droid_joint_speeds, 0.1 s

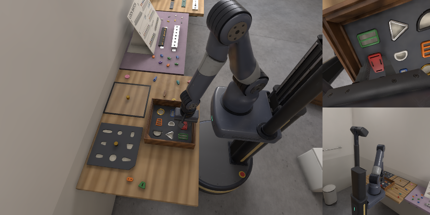R joints -25 40 124 0 17 -64, 312 118 25, 0 0 -100, 100 -1 0, 35. Torso joints 525. Base. Camera 382 596 871, 6 -56 -83, -99 -12 1

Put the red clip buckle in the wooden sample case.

[0.00, -0.01, 0.01, 0.00, 0.01, 0.00, 0.55, 0.000, 0.000, 0.000, 0.00]
